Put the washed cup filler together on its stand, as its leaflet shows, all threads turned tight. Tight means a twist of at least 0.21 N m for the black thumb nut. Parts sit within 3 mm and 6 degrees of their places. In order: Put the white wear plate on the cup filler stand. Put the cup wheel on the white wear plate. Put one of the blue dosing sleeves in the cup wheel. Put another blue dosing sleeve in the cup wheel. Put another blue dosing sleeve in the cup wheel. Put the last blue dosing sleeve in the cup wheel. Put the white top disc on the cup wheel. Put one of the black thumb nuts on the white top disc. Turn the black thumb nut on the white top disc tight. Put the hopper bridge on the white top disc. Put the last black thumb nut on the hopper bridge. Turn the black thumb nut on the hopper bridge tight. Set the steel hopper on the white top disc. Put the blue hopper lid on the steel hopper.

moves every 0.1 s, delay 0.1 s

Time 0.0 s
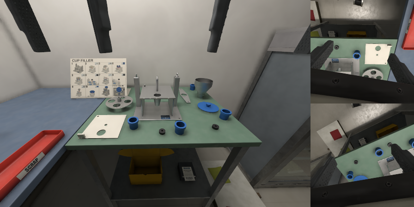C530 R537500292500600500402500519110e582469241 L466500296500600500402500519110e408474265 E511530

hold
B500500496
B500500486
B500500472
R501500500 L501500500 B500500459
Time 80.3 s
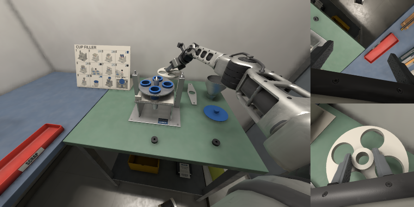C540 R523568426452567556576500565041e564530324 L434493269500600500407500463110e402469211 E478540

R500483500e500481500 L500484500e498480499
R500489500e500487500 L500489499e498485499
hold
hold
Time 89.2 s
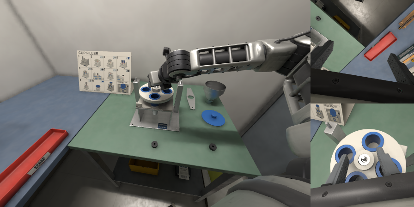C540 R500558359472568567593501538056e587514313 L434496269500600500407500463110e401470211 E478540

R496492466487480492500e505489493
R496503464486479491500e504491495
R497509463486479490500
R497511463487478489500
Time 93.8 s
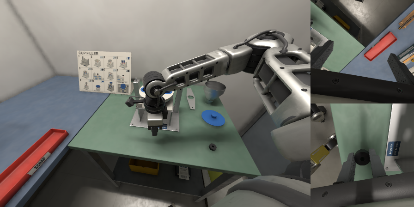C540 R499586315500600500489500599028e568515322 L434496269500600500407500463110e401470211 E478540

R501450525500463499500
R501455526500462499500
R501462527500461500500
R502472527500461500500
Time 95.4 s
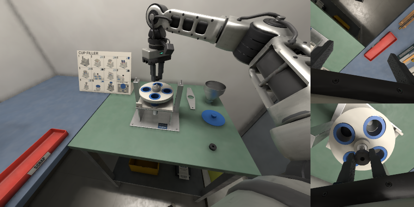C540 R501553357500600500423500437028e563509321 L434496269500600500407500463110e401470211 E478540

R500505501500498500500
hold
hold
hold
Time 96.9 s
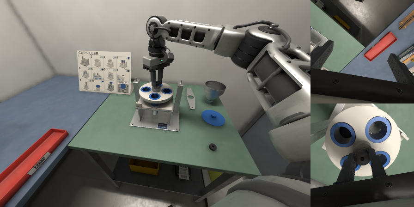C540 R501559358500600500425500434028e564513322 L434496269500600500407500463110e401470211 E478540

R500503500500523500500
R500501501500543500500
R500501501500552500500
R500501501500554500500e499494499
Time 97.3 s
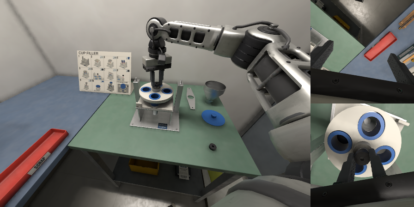C540 R501560358500600500404500470028e564513322 L434496269500600500407500463110e401470211 E478540

R500501501500555500500
R500501501500555500500
R500501501500555500500
R501501501500555500500
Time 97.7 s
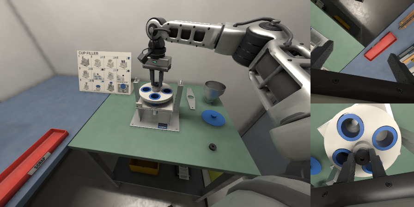C540 R501560358500600500412500548028e563511322 L434496269500600500407500463110e401470211 E478540

R501501501500555500500e500494498
R501501501500555500500
R501501500500555500500
R501501500500555500500
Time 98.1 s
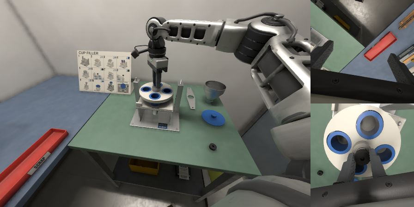C540 R501560358500600500474500597028e563509321 L434495269500600500407500463110e401470211 E478540

R501501500500555500500
R501501500500555500500
R501501500500555500500e499492498
R501501499500555500500
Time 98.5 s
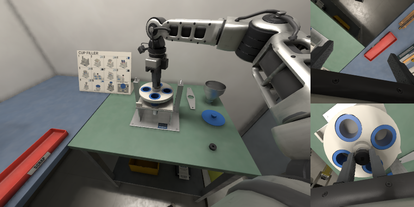C540 R501560358499600500552500585028e563507321 L434495269500600500407500463110e401470211 E478540

R501501499500555500500
R501501499499554500500
R501501499499554500500
R501501499499555500500
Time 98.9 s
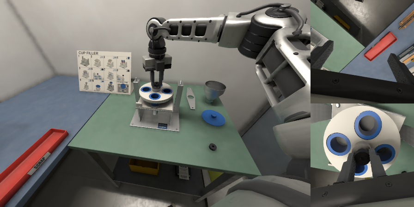C540 R501560358499600501598500521028e563505320 L434496269500600500407500463110e401470211 E478540

R500501499499555500500e498492497
R500501499499555500500
R500501499499555500500
R500501499499555500500
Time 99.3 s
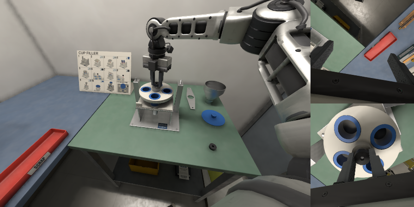C540 R501560358500600500583501444027e562502319 L434495269500600500407500463110e401470211 E478540

R500501500500555500500
R500501500500555500500
R500501500499555500500e496491497
R500501500500551500511
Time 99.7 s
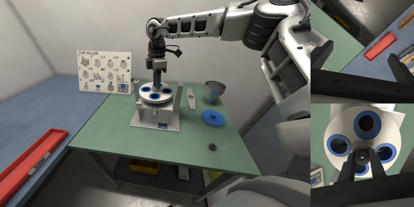C540 R501560358500600500516500401027e561499318 L434495269500600500407500463110e401470211 E478540

R500501500500532500500
hold
R500500500500502500500
hold
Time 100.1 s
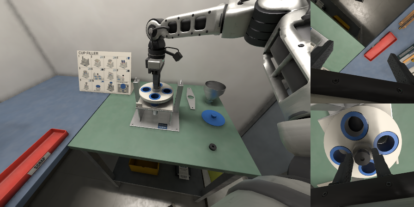C540 R501560358500600500478500403038e560497317 L434496269500600500407500463110e401470211 E478540

hold
hold
R500500500500477500500
R500500500500455500500
R500500500499446500500
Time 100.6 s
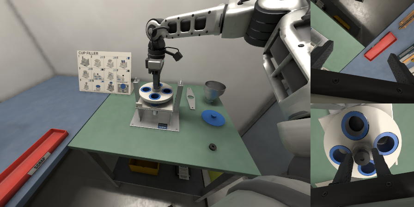C540 R501560358500600501490501401038e561498317 L434496269500600500407500463110e401470211 E478540

R500500500500446500500
R500500500500446500500
R500500500500446500500e501504501
R500500501500446500500
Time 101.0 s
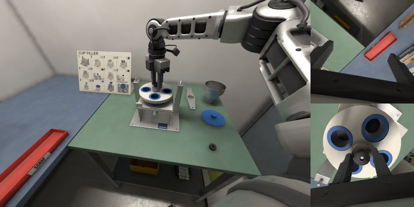C540 R501560357500600500564500423038e562501319 L434496269500600500407500463110e401470211 E478540

R500500500500445500500
R500500500500445500500
R500500500500445500500
R500500500500446500500
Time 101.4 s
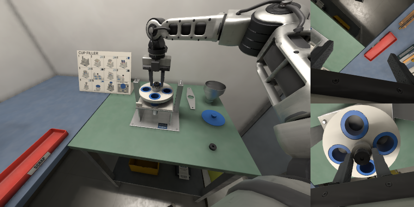C540 R501560358500600500600500493038e562504320 L434495269500600500407500463110e401470211 E478540

R500500500500446500500
R500501500500446500500e502502500
R500500500500445500500
R500499500500445500500
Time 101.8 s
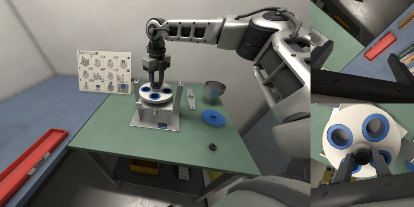C540 R501560358500600500575500566038e563506320 L434495269500600500407500463110e401470211 E478540

R500500500500446500500
R500501500500446500500
R500500500500445500500
R500500500500445500500
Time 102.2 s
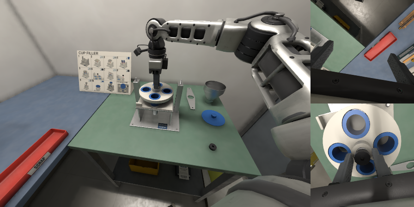C540 R501560358500600500504500600038e563508321 L434496269500600500407500463110e401470211 E478540

R500500500500446500500e501502500
R500500500500446500500
R500500500500446500500
R500500500500446500500
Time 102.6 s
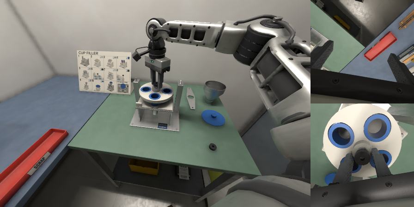C540 R501560358500600500431500572038e563510321 L434495269500600500407500463110e401470211 E478540

R500500500500445500500
R500500500500445500500
R500500500500449500500e501501500
R500501500500468500500
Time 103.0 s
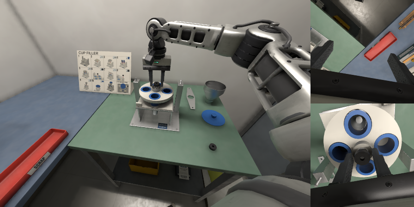C540 R501560358500600500400500500038e564512322 L434495269500600500407500463110e401470211 E478540

R500500500500488500500
hold
R500500500500500500484
hold
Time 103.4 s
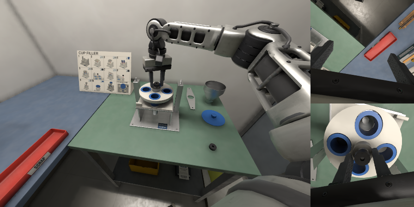C540 R501560358500600500404500471038e564512322 L434496269500600500407500463110e401470211 E478540

hold
hold
R500500500500504500500
R500500500500523500492
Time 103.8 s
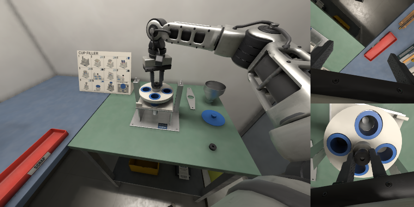C540 R501560358500600500404500471029e564512322 L434496269500600500407500463110e401470211 E478540

R500500500500544500500
R500500500500553500500
R500500500500555500500
R500500500500556500500e499495499
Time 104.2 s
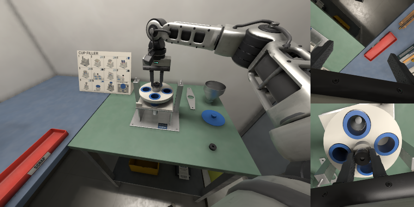C540 R501560358500600500403500523029e564512322 L434496269500600500407500463110e401470211 E478540

R500500500500556500500
R501500500500555500500
R501500500500555500500e500494498
R501500500500555500500
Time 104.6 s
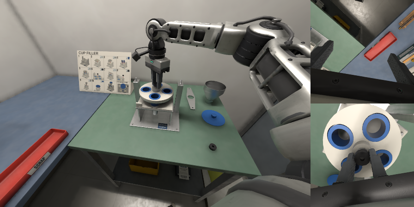C540 R501560358500600500450500587029e564510321 L434496269500600500407500463110e401470211 E478540

R500500500500555500500
R501500500500556500500
R501500500500556501500
R501500500500555501500e501493498
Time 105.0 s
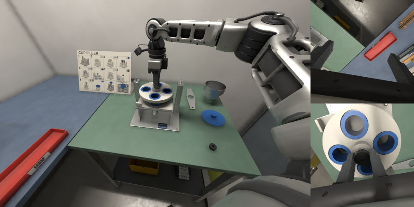C540 R501560358500600500529500596029e563508321 L434495269500600500407500463110e401470211 E478540

R501500500500555500500
R500500500500555500500
R500500499500556500500
R500500499500556500500
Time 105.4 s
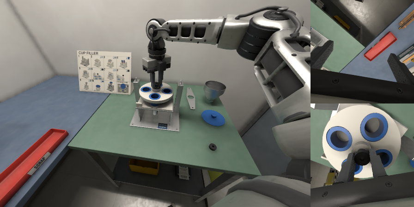C540 R501561358500600500590500544029e563506320 L434496269500600500407500463110e401470211 E478540

R500500499500555500500e499492497
R500500499500555500500
R500500499500555501500
R500500499500555501500
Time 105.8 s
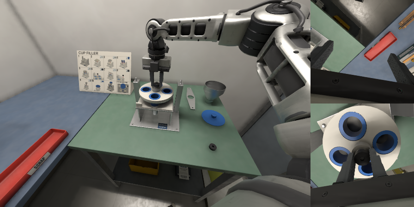C540 R501561358500600500594500465029e562503319 L434496269500600500407500463110e401470211 E478540

R500500499500555500500
R500500500500556501500e497491497
R500500500500556501500
R500500500500555500500
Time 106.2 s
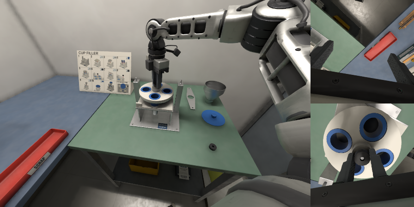C540 R501561358500600500539500408029e561500318 L434496269500600500407500463110e401470211 E478540

R500500500500551500510
R500500500500533500509
hold
R500500500500502500500
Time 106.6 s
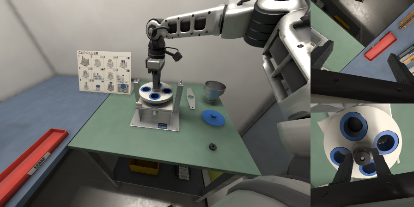C540 R501560358500600500472500404038e560497317 L434495269500600500407500463110e401470211 E478540

hold
hold
R500500500500477500500
R500500500500454500500
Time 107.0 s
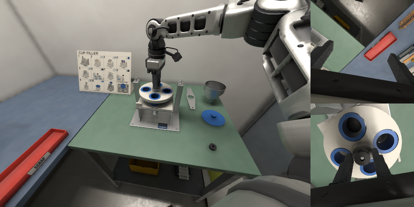C540 R501560358500600500473500404038e560497317 L434495269500600500407500463110e401470211 E478540

R500501500500445500500
R500500500500445500500e502505502
R500500500500445500500
R500500500500445500500
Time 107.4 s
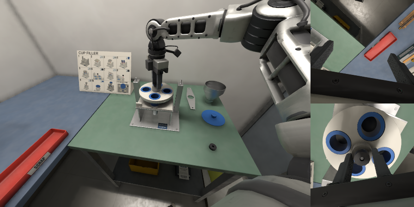C540 R501561358500600500550500414038e561500318 L434496269500600500407500463110e401470211 E478540

R500500500500445500500
R500500500500445500500
R500500500500445500500
R500500500500445500500e502504501
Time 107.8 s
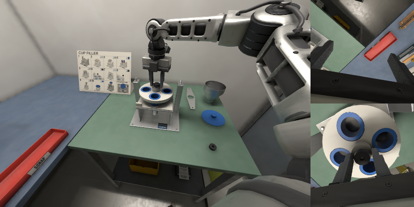C540 R501561358500600500597500477038e562503319 L434496269500600500407500463110e401470211 E478540

R500500500500445500500
R500500500500445500500
R500501500500444500500
R500500501500444501500
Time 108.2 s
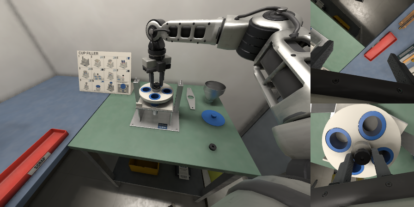C540 R501561358500600500584500555038e563506320 L434496269500600500407500463110e401470211 E478540

R500500500500445500500
R500500500500445500500e500502500
R500500500500445500500
R500500500500445500500
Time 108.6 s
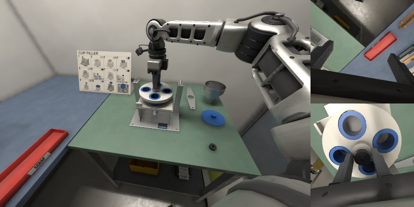C540 R501561358500600500517500599038e563508321 L434495269500600500407500463110e401470211 E478540

R500500500500445500500
R500500500500445500500
R500500500500445500500
R500500500500444500500e500502501
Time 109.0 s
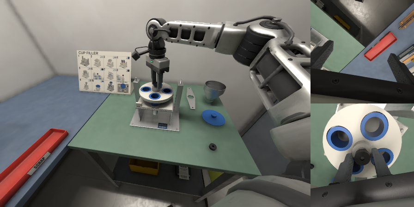C540 R501560358500600500440500580038e563510321 L434495269500600500407500463110e401470211 E478540

R500500500500444500500
R500500500500445500500
R500501500500445500500
R500500500500449500500
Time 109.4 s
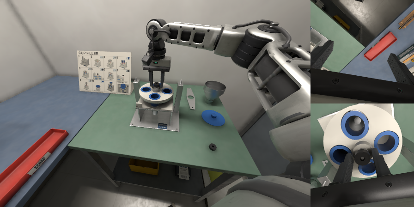C540 R501561358500600500401500511038e564512322 L434496269500600500407500463110e401470211 E478540

R500500500500467500500
hold
hold
R500500500500500500484
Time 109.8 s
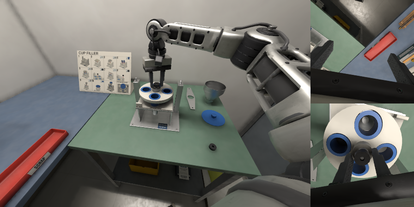C540 R501561358500600500404500472038e564513322 L434496269500600500407500463110e401470211 E478540

hold
hold
hold
R500500500500504500500
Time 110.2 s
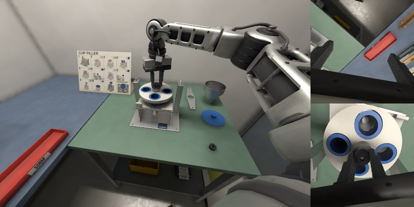C540 R501561358500600500404500472027e564513322 L434496269500600500407500463110e401470211 E478540

R500500500500523500494e500496499
R500500500500543500500
R500500500500553500500
R500500500500555500500
